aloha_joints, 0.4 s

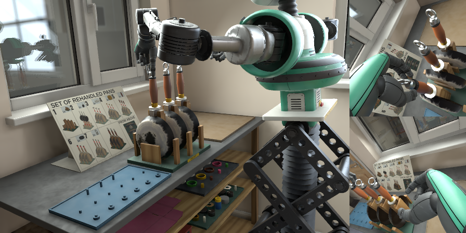R joints 76 105 -71 137 131 -25 31, 389 -182 383, 1 88 -47, 100 -2 0, 21, tips 14 22 125, 15 72 126, 6 43 74, -10 40 66, -22 39 59. L joints 104 70 -83 113 100 -67 0, 468 202 361, -1 -1 -100, -72 69 0, 27, tips 15 -26 124, 23 -67 125, 6 -68 125, -10 -40 65, -21 -38 58. Torso joints 289. Base. Camera -275 1145 490, 55 -80 -25, -83 -56 -6
[1.816, 1.227, -1.441, 1.972, 1.745, -1.169, 0.008, 0.28, 0.015, -0.026, 0.124, 0.023, -0.067, 0.125, 0.006, -0.068, 0.125, -0.010, -0.040, 0.065, -0.021, -0.038, 0.058, 1.331, 1.834, -1.236, 2.388, 2.295, -0.439, 0.546, 0.22, 0.014, 0.022, 0.125, 0.015, 0.072, 0.126, 0.006, 0.043, 0.074, -0.010, 0.040, 0.066, -0.022, 0.039, 0.059, 0.289, 0.000, 0.000, 0.000]

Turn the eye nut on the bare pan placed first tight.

[1.918, 1.131, -1.518, 2.149, 1.258, -1.454, 1.109, 0.28, 0.015, -0.026, 0.124, 0.023, -0.067, 0.125, 0.006, -0.068, 0.125, -0.010, -0.041, 0.065, -0.021, -0.039, 0.060, 1.330, 1.834, -1.236, 2.388, 2.295, -0.439, 0.546, 0.22, 0.014, 0.022, 0.125, 0.015, 0.072, 0.126, 0.006, 0.043, 0.074, -0.010, 0.040, 0.066, -0.021, 0.040, 0.059, 0.289, 0.000, 0.000, 0.000]
